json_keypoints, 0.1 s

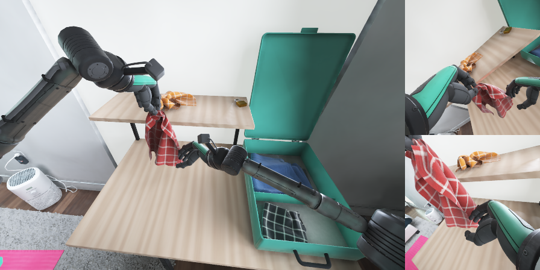R 461 133 256, -13 78 -61, 99 16 0, 30, tips 15 25 124, 21 69 125, 4 70 125, -13 70 122, -28 71 109. L 478 195 446, 16 -1 -99, -98 8 -16, 0, tips 18 -45 122, 20 -60 126, 4 -57 124, -13 -52 122, -28 -54 110. Base. Head 6 37. Camera 98 9 675, 77 8 -63, 11 -99 0
{"right": {"points": [476.6, 38.8, 329.2, 436.7, 128.9, 256.4, 485.8, 136.8, 256.2], "thumb": [15.2, 24.8, 123.9], "index": [21.1, 69.2, 125.2], "middle": [4.1, 69.8, 125.0], "ring": [-12.7, 69.6, 122.0], "little": [-27.6, 71.5, 109.3]}, "left": {"points": [458.6, 195.6, 564.2, 468.1, 195.7, 444.2, 487.7, 194.0, 447.4], "thumb": [18.4, -44.7, 121.8], "index": [20.3, -60.1, 125.9], "middle": [4.0, -56.6, 124.4], "ring": [-12.6, -52.3, 121.8], "little": [-27.6, -54.1, 109.6]}, "base": [0.0, 0.0, 0.000], "head": [0.107, 0.653]}

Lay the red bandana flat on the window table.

{"right": {"points": [477.0, 51.1, 328.9, 436.7, 140.7, 256.0, 483.1, 149.0, 255.8], "thumb": [15.2, 27.8, 123.9], "index": [21.1, 67.2, 125.2], "middle": [4.1, 69.7, 125.0], "ring": [-12.7, 64.6, 122.0], "little": [-27.6, 66.5, 109.3]}, "left": {"points": [458.3, 195.6, 564.2, 467.8, 195.7, 444.2, 487.5, 194.0, 447.4], "thumb": [18.7, -64.8, 111.7], "index": [19.9, -42.1, 118.8], "middle": [4.4, -49.8, 121.3], "ring": [-12.6, -52.2, 121.8], "little": [-27.5, -54.1, 109.6]}, "base": [0.1, 0.1, 0.000], "head": [0.108, 0.655]}
